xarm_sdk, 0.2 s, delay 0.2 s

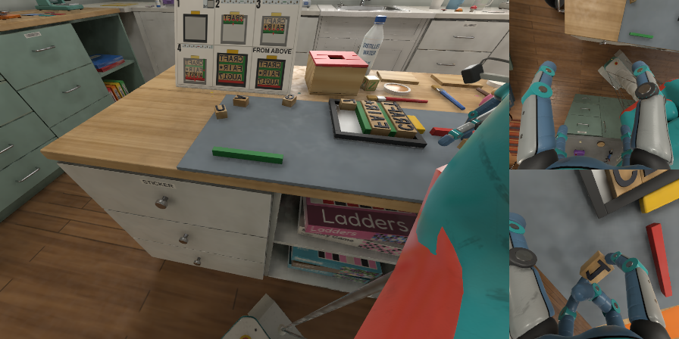R 58 -564 61, 0 1 -100, -56 -83 0, 68, tips 0 -98 105, 30 0 126, 0 -17 79, -19 0 123. L 487 63 541, -1 0 -100, 0 -100 0, 126, tips 0 73 123, 73 0 123, 0 -73 123, -73 0 123. Base. Head -42 45. Camera 137 -54 275, 53 -47 -71, -67 -74 0
right.set_servo_cartesian([57.8, -564.3, 61.5, -179.7, 0.3, -33.8])
right.set_gripper_position(456)
right.move_thumb(0.0, -98.3, 105.2)
right.move_index(29.9, 0.0, 126.1)
right.move_middle(0.0, -17.2, 79.1)
right.move_ring(-18.8, 0.0, 123.3)
left.set_servo_cartesian([487.0, 63.5, 540.6, -180.0, 0.3, 0.1])
left.set_gripper_position(850)
left.move_thumb(0.0, 72.7, 123.1)
left.move_index(72.8, 0.0, 123.1)
left.move_middle(0.0, -72.8, 123.1)
left.move_ring(-72.8, 0.0, 123.1)
base.move(0.0, 0.0, 0.0)
head.move(-41.9, 44.9)

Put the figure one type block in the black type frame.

right.set_servo_cartesian([115.1, -567.0, 69.4, -179.6, 1.9, -18.3])
right.set_gripper_position(457)
right.move_thumb(0.0, -97.6, 105.2)
right.move_index(14.8, 0.0, 121.7)
right.move_middle(0.0, -17.3, 78.9)
right.move_ring(-3.1, 0.0, 115.9)
left.set_servo_cartesian([487.6, 63.4, 540.3, -180.0, 0.3, 0.1])
base.move(0.0, -0.1, 0.0)
